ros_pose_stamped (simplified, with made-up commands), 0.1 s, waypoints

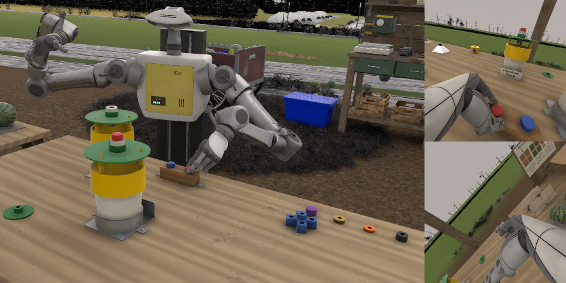R 430 -373 1132, 75 62 -25, 58 -79 -21, 104, tips 9 -10 133, 25 112 135, 7 113 135, -11 113 131. L 640 218 834, 17 -65 -74, -97 -25 1, 18, tips 14 -24 134, 17 -69 135, 7 -47 76, -11 -43 68. Base. Camera 1828 487 1348, -93 -16 -33, -18 98 5
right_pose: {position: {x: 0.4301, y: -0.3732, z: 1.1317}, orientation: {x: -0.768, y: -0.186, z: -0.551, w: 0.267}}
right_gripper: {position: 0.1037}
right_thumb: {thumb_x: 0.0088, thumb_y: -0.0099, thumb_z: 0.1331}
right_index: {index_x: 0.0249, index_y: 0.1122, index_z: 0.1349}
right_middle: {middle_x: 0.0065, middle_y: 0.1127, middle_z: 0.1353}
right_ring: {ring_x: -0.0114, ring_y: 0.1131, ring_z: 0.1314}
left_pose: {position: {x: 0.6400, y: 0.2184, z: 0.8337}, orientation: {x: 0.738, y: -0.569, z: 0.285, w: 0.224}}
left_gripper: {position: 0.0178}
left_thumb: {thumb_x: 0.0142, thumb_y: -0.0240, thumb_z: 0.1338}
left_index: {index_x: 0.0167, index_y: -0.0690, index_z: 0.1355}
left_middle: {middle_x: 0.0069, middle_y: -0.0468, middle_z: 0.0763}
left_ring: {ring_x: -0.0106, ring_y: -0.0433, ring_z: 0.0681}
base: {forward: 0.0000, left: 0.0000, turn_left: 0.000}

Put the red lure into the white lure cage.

right_pose: {position: {x: 0.4300, y: -0.3726, z: 1.1320}, orientation: {x: -0.768, y: -0.186, z: -0.551, w: 0.267}}
left_pose: {position: {x: 0.6402, y: 0.2190, z: 0.8404}, orientation: {x: 0.735, y: -0.573, z: 0.287, w: 0.222}}
left_gripper: {position: 0.0000}
left_thumb: {thumb_x: 0.0152, thumb_y: -0.0347, thumb_z: 0.1319}
left_index: {index_x: 0.0177, index_y: -0.0588, index_z: 0.1326}
left_middle: {middle_x: 0.0069, middle_y: -0.0468, middle_z: 0.0739}
left_ring: {ring_x: -0.0106, ring_y: -0.0432, ring_z: 0.0659}
base: {forward: 0.0000, left: 0.0001, turn_left: 0.000}
